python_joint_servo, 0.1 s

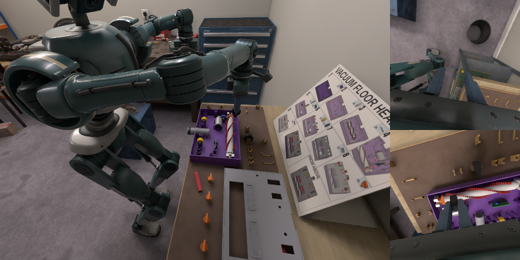R joints 99 1 -101 67 -77 84 -114, 500 50 120, 0 0 -100, -1 -100 0, 13. L joints 118 96 -100 140 -79 103 -45, 260 346 164, 0 1 -100, 100 -1 0, 40. Torso joints 354. Base. Camera 430 -528 507, -13 74 -66, 99 14 -4
right.servo_j([1.732, 0.011, -1.758, 1.177, -1.351, 1.464, -1.990])
right.gripper.move(0.013)
left.servo_j([2.052, 1.667, -1.751, 2.436, -1.373, 1.804, -0.780])
left.gripper.move(0.040)
torso.move(0.354)
base.move(0.000, 0.000, 0.000)

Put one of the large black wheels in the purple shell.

right.servo_j([1.759, 0.014, -1.741, 1.375, -1.348, 1.447, -1.799])
right.gripper.move(0.009)
left.servo_j([2.053, 1.667, -1.750, 2.436, -1.372, 1.805, -0.780])
